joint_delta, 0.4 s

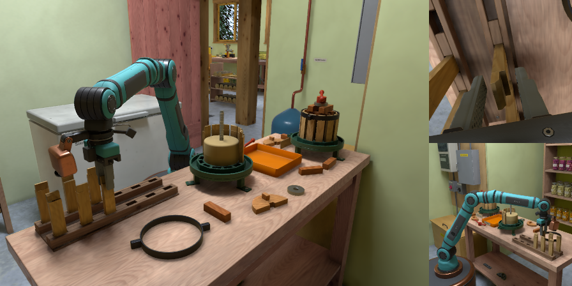R joints 5 26 71 0 83 35, 916 -72 124, 0 1 -100, 64 77 1, 34. Base. Camera 1661 273 500, -95 -5 -32, -6 100 0

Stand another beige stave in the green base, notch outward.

R499500502500497502500 B500500500
